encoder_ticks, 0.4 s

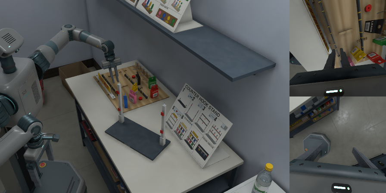R joints 103 83 -78 137 -71 105 -123, 353 -408 1014, 0 0 -100, 0 -100 0, 128. L joints 117 88 -121 118 -92 77 -34, 464 512 877, 16 -7 -99, 89 45 11, 20. Torso joints 635. Base. Camera 876 -1140 1999, -10 80 -60, 99 12 0
3215,2994,1160,3609,1246,3244,647,128,3381,3054,675,3391,1002,2920,1664,20,635,0,0,2048

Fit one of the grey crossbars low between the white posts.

3215,2994,1160,3609,1245,3245,647,128,3322,3117,650,3320,1045,2848,1617,20,635,0,0,2048
